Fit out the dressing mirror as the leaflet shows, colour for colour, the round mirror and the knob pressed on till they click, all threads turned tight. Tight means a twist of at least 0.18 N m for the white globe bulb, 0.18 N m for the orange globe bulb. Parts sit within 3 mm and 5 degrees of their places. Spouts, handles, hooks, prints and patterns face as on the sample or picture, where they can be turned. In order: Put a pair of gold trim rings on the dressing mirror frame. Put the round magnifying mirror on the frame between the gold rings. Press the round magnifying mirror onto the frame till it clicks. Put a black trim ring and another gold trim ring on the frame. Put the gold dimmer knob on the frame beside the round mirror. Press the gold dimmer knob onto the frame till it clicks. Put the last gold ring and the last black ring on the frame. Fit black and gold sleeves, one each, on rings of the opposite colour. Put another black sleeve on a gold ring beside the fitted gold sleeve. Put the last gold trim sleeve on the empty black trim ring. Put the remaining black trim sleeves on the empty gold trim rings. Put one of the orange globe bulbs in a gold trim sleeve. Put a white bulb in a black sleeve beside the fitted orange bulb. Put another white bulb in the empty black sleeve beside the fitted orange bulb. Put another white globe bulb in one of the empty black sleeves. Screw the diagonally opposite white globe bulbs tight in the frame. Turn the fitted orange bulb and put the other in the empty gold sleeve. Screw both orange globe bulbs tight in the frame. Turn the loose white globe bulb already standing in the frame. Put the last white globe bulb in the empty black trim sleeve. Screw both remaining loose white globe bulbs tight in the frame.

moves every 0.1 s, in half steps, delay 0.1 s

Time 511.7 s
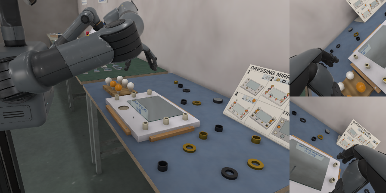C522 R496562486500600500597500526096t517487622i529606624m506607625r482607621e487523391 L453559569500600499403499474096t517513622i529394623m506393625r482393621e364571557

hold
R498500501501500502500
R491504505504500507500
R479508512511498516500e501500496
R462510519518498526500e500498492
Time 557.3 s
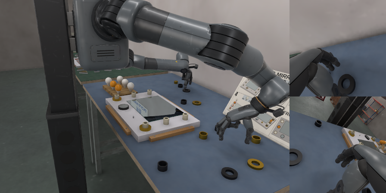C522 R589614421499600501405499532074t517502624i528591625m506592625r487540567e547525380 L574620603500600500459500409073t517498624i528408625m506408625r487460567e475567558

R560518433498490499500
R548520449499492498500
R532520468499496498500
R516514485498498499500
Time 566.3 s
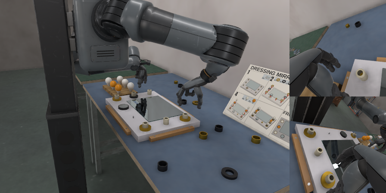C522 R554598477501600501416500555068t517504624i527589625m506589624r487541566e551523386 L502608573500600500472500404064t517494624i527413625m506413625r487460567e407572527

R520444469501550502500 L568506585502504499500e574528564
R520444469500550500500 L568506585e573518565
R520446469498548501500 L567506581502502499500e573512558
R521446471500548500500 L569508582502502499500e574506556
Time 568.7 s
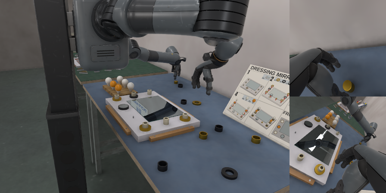C522 R562578466500600500465500594068t517504624i527589625m506589624r487541567e539507366 L562619646501600503466503406062t517493624i527414625m506414625r487460567e484556565

L499536498t500495500i500504500m500505500
L500534500t500496500i500504500m500505500
L500528500t500496500i500504500m500505500
L500518500t500496500i500505500m500505500
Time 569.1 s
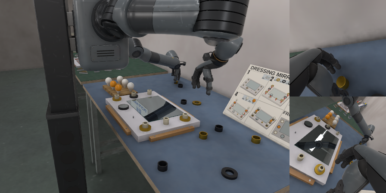C522 R562578466500600500465500594068t517504624i527589625m506589624r487541567e539507366 L562626646500600502466502406050t517487624i527419625m506421625r487460567e489554564

L499508498t500496500i500505500m500505500
L499502498t500496500i499506500m500505500
Lt500496500i499506500m500505500
Lt500496500i499506500m500505500
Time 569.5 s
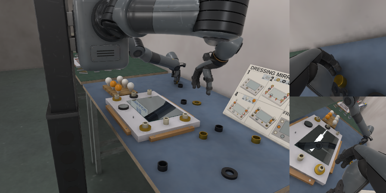C522 R562578466500600500465500594068t517504624i527589625m506589624r487541567e539507366 L562627646501600502466502406039t517482624i526426625m506427625r487460567e490554563

Lt500496500i499506500m500505500
Lt500496500i499506500m500505500
Lt500496500i499506500m500505500
Lt500496500i499507500m500505500
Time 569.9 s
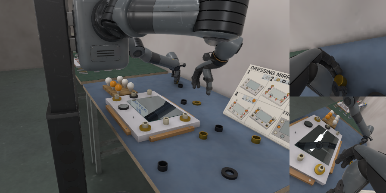C522 R562578466500600500465500594068t517504624i527589625m506589624r487541567e539507366 L562627646501600502466502406027t517478624i525434625m506434625r487460567e490554564

Lt500495500i499507500m500505500
Lt500499500i500502500m500506500
Li500501499m500503500
Lt501493499i500505499m500502499r500500499
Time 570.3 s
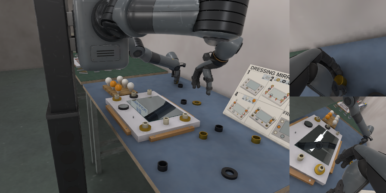C522 R562578466500600500465500594068t517504624i527589625m506589624r487541567e539507366 L562627646501600502466502406023t517477624i525438625m506438625r487460567e490554564

Lt501488498i499507498m500503498r500500497
Lt501489498
Lt501489497r500500497
L500496500r500500497
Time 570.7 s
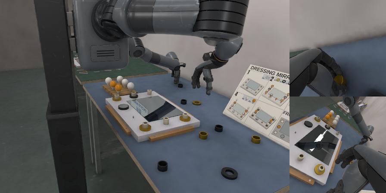C522 R562578466500600500465500594068t517504624i527589625m506589624r487541567e539507366 L562627646501600502466502406021t516476624i525439625m506438625r487460564e490554564

L500484500m500504498r500500497
L499470496501504502500t501490498r500500497
L491466476501518502500
L480466458500532500500r500499497e415558495
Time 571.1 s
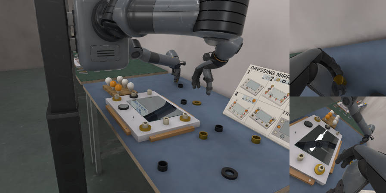C522 R562578466500600500465500594068t517504624i527589625m506589624r487541567e539507366 L562622643500600502460502408021t516476623i525439625m506438625r487460560e482558565

L466472441500542500500t501488498i499507498e402558491
L465482427500548500500t502487497m500505498
L464490419500552500500t502485497i499508498m500506498r500499499
L464494417500554500500t502486497
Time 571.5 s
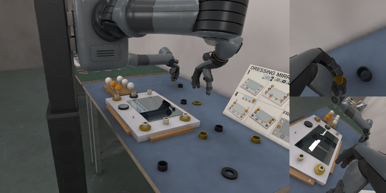C522 R562578466500600500465500594068t517504624i527589625m506589624r487541567e539507366 L555618629501600502431502427020t516475623i525439625m506438625r487459557e461569562

L463496415498556501500r500499499
L463498415498556501500i499509497r500499499
L464496417498554501500
L464496417498554501500
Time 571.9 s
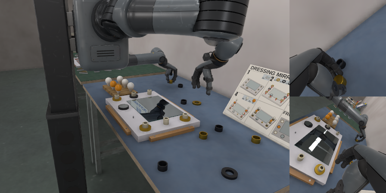C522 R562578466500600500465500594068t517504624i527589625m506589624r487541567e539507366 L547617611502600502408503461020t516475624i525439625m506438625r486457556e442569563

L464496417498554501500
L464498417498556501500
L464498419498554501500
L464496419498554501500
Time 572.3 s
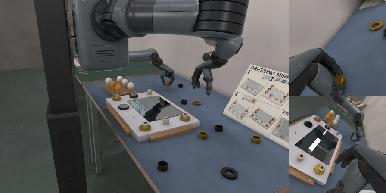C522 R562578466500600500465500594068t517504624i527589625m506589624r487541567e539507366 L539616593503600501400503501020t516475624i525439625m506438625r486457556e429564565

L464496417499554502500e466476512
L464496419499554502500
L464496419498556501500
L464496419498554501500
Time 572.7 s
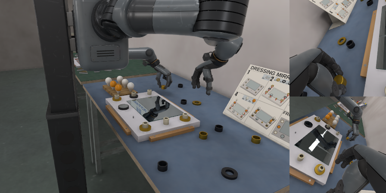C522 R562578466500600500465500594068t517504624i527589625m506589624r487541567e539507366 L531614575502600500409502541020t516475624i525439625m506438625r486457556e422559568

L464498417498554501500
L464498419498554501500
L464496419499554502500
L464496419499554502500
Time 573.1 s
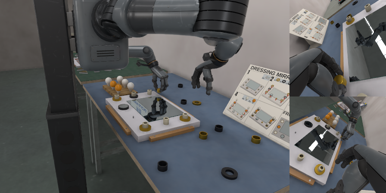C522 R562578466500600500465500594068t517504624i527589625m506589624r487541567e539507366 L523613557502600499432502574020t516475624i525439625m506438625r486457556e420555571

L464496419498554501500
L464496419498554501500e512500507
L464496419500554500500
L466496418500554500500
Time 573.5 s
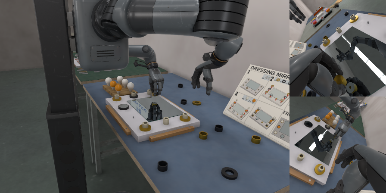C522 R562578466500600500465500594068t517504624i527589625m506589624r487541567e539507366 L515612539501600498467502595020t516475624i525439625m506438625r486457556e422554572

L464496419499554502500
L467494420499552502500
L466494418498554501500
L464494419500554500500
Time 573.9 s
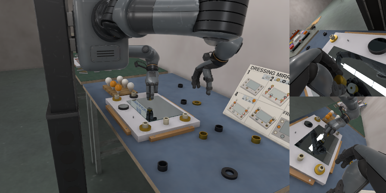C522 R562578466500600500465500594068t517504624i527589625m506589624r487541567e539507366 L508612522500600498508502600020t516475624i525439625m506438625r486457556e430556574

L464494417500554500500
L464494419498552501500
L464494419498552501500
L464494419500554500500
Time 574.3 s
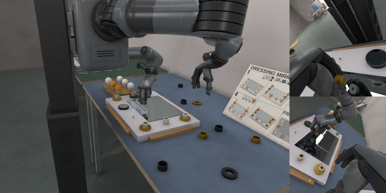C522 R562578466500600500465500594068t517504624i527589625m506589624r487541567e539507366 L500610504499600498547502588020t516475624i525439625m506438625r486457556e441561572

L466496418500552500500
L467500420498550501500
L471504434498544501500
L477508450500534500500
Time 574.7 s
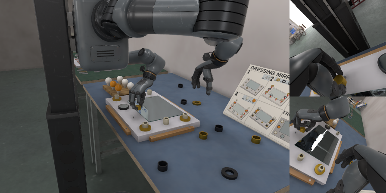C522 R562578466500600500465500594068t517504624i527589625m506589624r487541567e539507366 L493611487498600498577502564020t516475624i525439625m506438625r486457556e455567566

L486508473500520500500
L495504491
hold
hold
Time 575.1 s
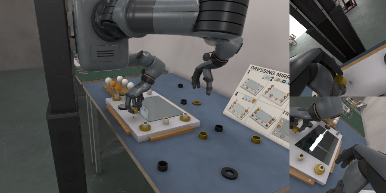C522 R562578466500600500465500594068t517504624i527589625m506589624r487541567e539507366 L491612484498600499582502557020t516475624i525439625m506438625r486457556e459569563

L495506504503500503500
L492512509506500507500
L492516509506500507500
L492516509508500506500
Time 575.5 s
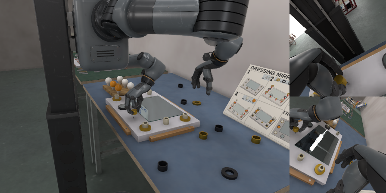C522 R562578466500600500465500594068t517504624i527589625m506589624r487541567e539507366 L490614485495600502582503557020t516475624i525439625m506438625r486457556e459569563

L495514505
L499512502
L500512500
L500510500
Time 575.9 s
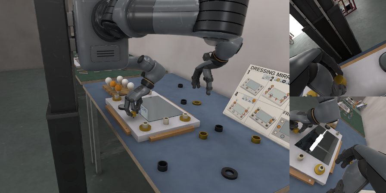C522 R562578466500600500465500594068t517504624i527589625m506589624r487541567e539507366 L489617486493600505582503557020t516475624i525439625m506438625r486457556e459569563

L499508498
L500508500
L500510500
L500508500
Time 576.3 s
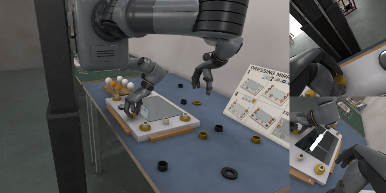C522 R562578466500600500465500594068t517504624i527589625m506589624r487541567e539507366 L489619486493600505582503557020t516475624i525439625m506438625r486457556e458569562

L500504500
hold
hold
Lt501493499i500504499m500503499
L500500500t500501500i500499500m500501500
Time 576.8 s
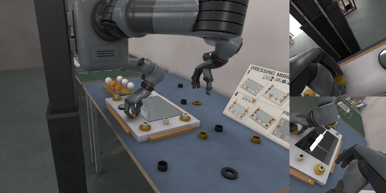C522 R562578466500600500465500594068t517504624i527589625m506589624r487541567e539507366 L489619486493600504582503557020t517475624i525439625m506438625r486457556e458569562

Lm500499500
L500500500t500501500i500498500m500498500
Lt500501500i500498500m500497500
L500498500t500502500i500497500m500497500
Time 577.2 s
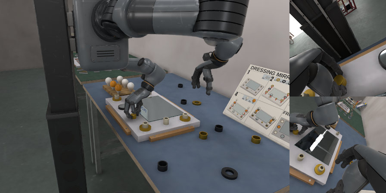C522 R562578466500600500465500594068t517504624i527589625m506589624r487541567e539507366 L489619486493600504582503557025t516478624i525437625m506436625r486457556e459569562

L500496500t500508500i501488500m500490500r500501504
L500494500t500512500i502484500m500486500r500501505
L500488500t500508500r500501505
L502480501t500502500i501495500r500501505
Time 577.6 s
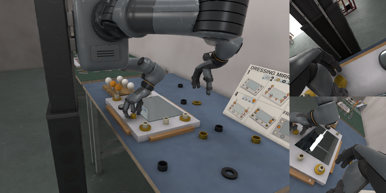C522 R562578466500600500465500594068t517504624i527589625m506589624r487541567e539507366 L489618486493600504582503557049t516487624i526422625m506423625r487458561e459569563

L516476504499500496500t500498500r500501505
L529476508497500490500r500501504
L534486511496500487500
L532496510497500488500
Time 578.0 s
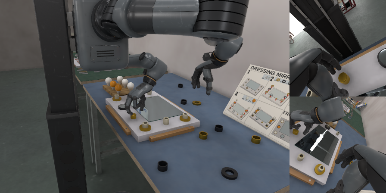C522 R562578466500600500465500594068t517504624i527589625m506589624r487541567e539507366 L494613487499600503582499557048t516486624i526421625m506421625r487460566e460568564

L521506507498500492500
L507514502
L500520500
L500522500
